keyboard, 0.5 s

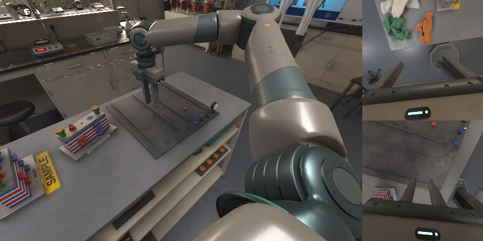R -122 400 547, -1 100 0, 77 1 -63, 38. L -501 190 -102, 1 100 0, 73 -1 69, 128. Base. Head -43 42. Camera 571, 0 68 74, 100 0 0

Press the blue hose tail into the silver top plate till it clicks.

R> d108 f29 w32 e2
